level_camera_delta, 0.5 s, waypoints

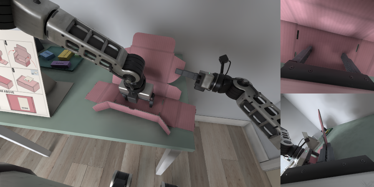R 154 327 391, -87 4 49, 44 52 73, 2. L -6 418 312, 7 98 21, 94 0 -33, 97. Base. Head 12 50. Camera 435, 0 77 64, 100 0 0

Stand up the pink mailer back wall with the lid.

R491489478533471501498 L500506498499501500501 B500500500 E500500
